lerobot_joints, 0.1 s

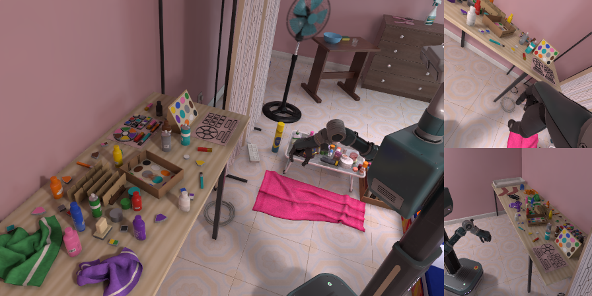R joints 28 25 -46 123 26 -86 27, 445 18 116, -1 1 -100, 85 53 0, 21, tips 15 21 125, 16 72 125, 6 44 74, -10 40 66, -21 39 60. Torso joints 698. Base. Camera -245 928 988, 64 -46 -61, -52 -85 9
{"j1.pos": 27.9, "j2.pos": 25.5, "j3.pos": -45.6, "j4.pos": 123.5, "j5.pos": 25.9, "j6.pos": -86.2, "j7.pos": 26.7, "grip.pos": 22, "thumb_x.pos": 15.1, "thumb_y.pos": 21.3, "thumb_z.pos": 124.6, "index_x.pos": 15.6, "index_y.pos": 71.6, "index_z.pos": 125.4, "middle_x.pos": 6.0, "middle_y.pos": 43.6, "middle_z.pos": 74.2, "ring_x.pos": -9.7, "ring_y.pos": 40.1, "ring_z.pos": 66.2, "little_x.pos": -21.4, "little_y.pos": 39.2, "little_z.pos": 59.8, "t1.pos": 698.3, "forward.pos": 0.0, "left.pos": 0.0, "turn_left.pos": 0.0}

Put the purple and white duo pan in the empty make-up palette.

{"j1.pos": 28.0, "j2.pos": 25.5, "j3.pos": -45.6, "j4.pos": 123.5, "j5.pos": 26.0, "j6.pos": -86.2, "j7.pos": 26.7, "grip.pos": 18, "thumb_x.pos": 15.2, "thumb_y.pos": 22.3, "thumb_z.pos": 124.7, "index_x.pos": 15.5, "index_y.pos": 69.6, "index_z.pos": 125.4, "middle_x.pos": 7.0, "middle_y.pos": 43.6, "middle_z.pos": 74.2, "ring_x.pos": -10.7, "ring_y.pos": 40.1, "ring_z.pos": 66.2, "little_x.pos": -20.4, "little_y.pos": 39.2, "little_z.pos": 59.8, "t1.pos": 698.3, "forward.pos": 0.0, "left.pos": 0.0, "turn_left.pos": 0.0}
